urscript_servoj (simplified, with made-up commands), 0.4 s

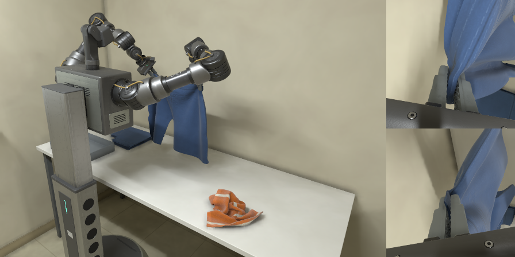R joints 135 59 -105 124 -69 9 65, 512 -306 508, 52 26 -81, -84 -2 -55, 3. L joints 139 9 -102 122 -67 -5 107, 502 19 525, 66 -19 -73, -73 8 -68, 11. Torso joints 851. Base. Camera -748 -1157 850, 76 54 -36, 59 -81 4
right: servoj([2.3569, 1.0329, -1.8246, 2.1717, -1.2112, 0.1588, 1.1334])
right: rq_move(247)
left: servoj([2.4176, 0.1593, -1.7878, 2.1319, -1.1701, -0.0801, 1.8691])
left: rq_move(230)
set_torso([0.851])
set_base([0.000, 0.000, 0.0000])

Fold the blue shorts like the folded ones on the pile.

right: servoj([2.4199, 0.9804, -1.8343, 2.1774, -1.2764, 0.0788, 1.1681])
right: rq_move(255)
left: servoj([2.3932, 0.1002, -1.8432, 2.0975, -1.1870, -0.0773, 1.9663])
left: rq_move(242)
